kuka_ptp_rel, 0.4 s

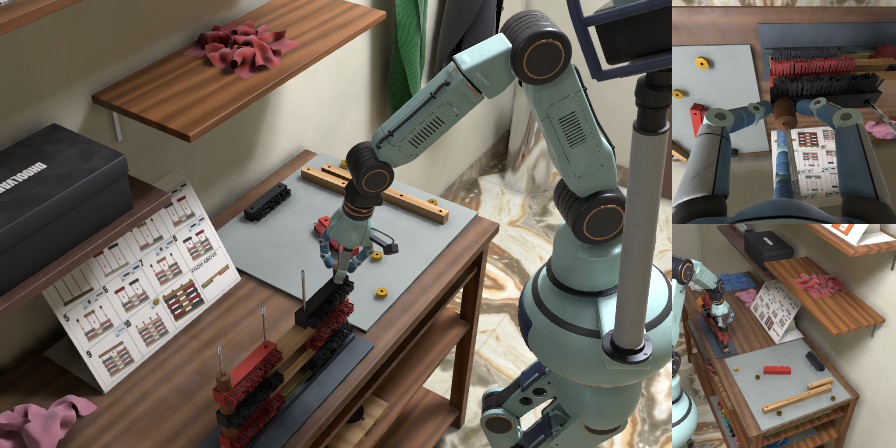R joints -16 13 114 -10 35 -8, 455 117 216, 22 -1 -98, 83 53 18, 32, tips 0 -24 147, 22 12 146, -20 11 147. Torso joints 285. Base. Camera 287 1344 1289, 11 -78 -61, -99 -14 -1

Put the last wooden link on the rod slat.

PTP_REL {A1 -0.02, A2 -0.34, A3 -0.19, A4 0.12, A5 0.52, A6 -0.14}
GRIP(36.6)
SET_index({index_x -0.8, index_y -1.0, index_z -0.1})
